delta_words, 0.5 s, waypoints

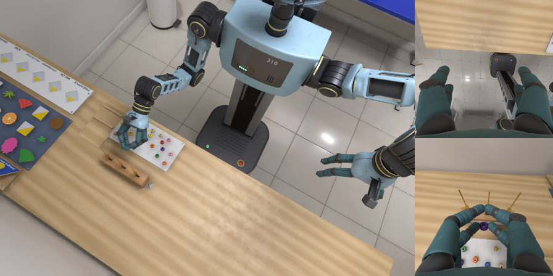R -230 909 330, -35 60 -72, -90 0 44, 0, tips 19 -6 130, 19 8 130, -19 14 131, -19 -15 131. L 387 623 148, 0 100 0, -89 0 46, 112, tips 19 66 131, 19 -66 131, -19 -66 131, -19 66 131. Base. Camera 1078, 6 93 37, 100 -6 0

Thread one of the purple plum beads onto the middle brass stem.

R left 29 up 42 near 34 tipnear 4 cw 5 tipleft 2 open 1t500502499i500497499m500495498r500505498 L right 0 tipaway 0 B500500500
